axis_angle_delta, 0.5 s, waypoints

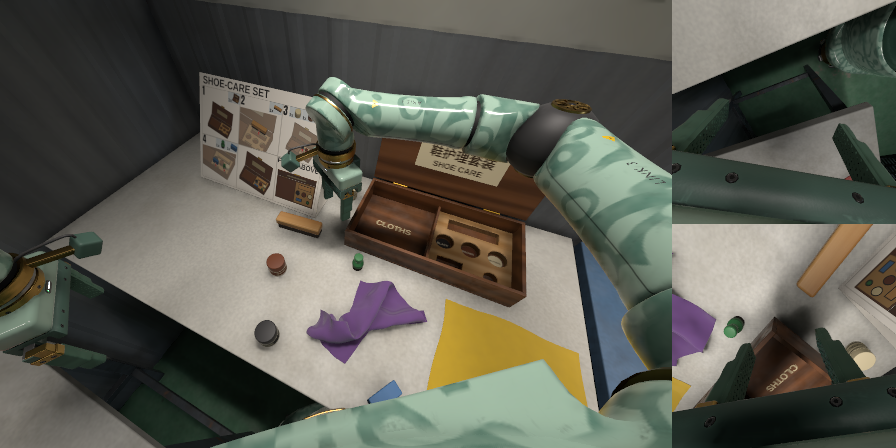R 509 -94 945, -1 -1 -100, 95 31 -1, 64. L 337 329 953, 0 0 -100, -94 -33 0, 110. Base. Head -12 52. Camera 147 -16 1349, 60 -13 -79, -21 -98 0

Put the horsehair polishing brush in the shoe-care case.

right position: 3.2 4.5 -2.3; rotation: 0.00 -0.02 -1.00 26.6
left position: -0.8 1.6 -0.3; rotation: -0.01 -0.01 -1.00 8.4
base: 0.0 0.0 0.0
head: 0.1 0.0
